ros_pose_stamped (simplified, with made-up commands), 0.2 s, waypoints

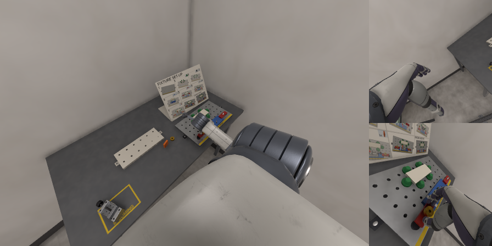R 365 -483 67, -1 0 -100, 22 -97 0, 37, tips 14 20 124, 24 71 125, 6 72 124, -10 39 61, -22 39 55. L 333 512 483, 0 0 -100, -100 0 0, 96, tips 15 12 123, 21 -106 124, 4 -106 125, -13 -107 122, -28 -104 102. Base. Head -45 50. Camera 106 -53 721, 45 -45 -77, -71 -71 0
right_pose: {position: {x: 0.3645, y: -0.4826, z: 0.0673}, orientation: {x: -0.994, y: -0.113, z: 0.003, w: 0.002}}
right_gripper: {position: 0.0367}
right_thumb: {thumb_x: 0.0137, thumb_y: 0.0199, thumb_z: 0.1241}
right_index: {index_x: 0.0239, index_y: 0.0712, index_z: 0.1249}
right_middle: {middle_x: 0.0061, middle_y: 0.0720, middle_z: 0.1244}
right_ring: {ring_x: -0.0097, ring_y: 0.0393, ring_z: 0.0612}
right_little: {little_x: -0.0217, little_y: 0.0394, little_z: 0.0552}
left_pose: {position: {x: 0.3332, y: 0.5118, z: 0.4834}, orientation: {x: 0.707, y: -0.707, z: 0.000, w: 0.001}}
left_gripper: {position: 0.0960}
left_thumb: {thumb_x: 0.0150, thumb_y: 0.0120, thumb_z: 0.1231}
left_index: {index_x: 0.0211, index_y: -0.1057, index_z: 0.1242}
left_middle: {middle_x: 0.0040, middle_y: -0.1062, middle_z: 0.1253}
left_ring: {ring_x: -0.0126, ring_y: -0.1069, ring_z: 0.1215}
left_little: {little_x: -0.0282, little_y: -0.1044, little_z: 0.1022}
base: {forward: 0.0000, left: 0.0000, turn_left: 0.000}
head: {pan: -0.784, tilt: 0.874}

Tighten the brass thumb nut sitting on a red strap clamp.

right_pose: {position: {x: 0.3638, y: -0.4834, z: 0.0673}, orientation: {x: -0.929, y: -0.370, z: 0.003, w: 0.001}}
right_gripper: {position: 0.0340}
right_thumb: {thumb_x: 0.0149, thumb_y: 0.0221, thumb_z: 0.1241}
right_index: {index_x: 0.0239, index_y: 0.0709, index_z: 0.1248}
right_middle: {middle_x: 0.0066, middle_y: 0.0719, middle_z: 0.1249}
right_ring: {ring_x: -0.0097, ring_y: 0.0393, ring_z: 0.0632}
right_little: {little_x: -0.0217, little_y: 0.0395, little_z: 0.0582}
left_pose: {position: {x: 0.3318, y: 0.5108, z: 0.4842}, orientation: {x: 0.707, y: -0.707, z: -0.001, w: 0.000}}
base: {forward: 0.0000, left: -0.0001, turn_left: 0.000}
head: {pan: -0.781, tilt: 0.874}
